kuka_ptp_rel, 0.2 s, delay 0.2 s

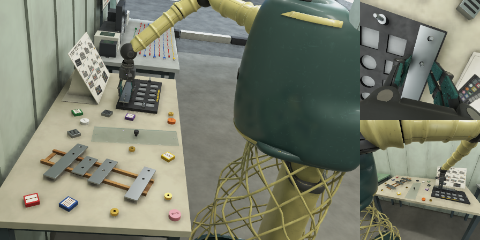R joints 102 48 40 90 -79 -49 113, 755 -416 59, 0 0 -100, 98 19 0, 50. Torso joints 842. Base. Camera 232 1157 835, 12 -87 -48, -97 -20 13

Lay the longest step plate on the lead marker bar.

PTP_REL {A1 -0.37, A2 -0.18, A3 -0.11, A4 -0.30, A5 0.05, A6 0.38, A7 -0.09}
GRIP(37.9)
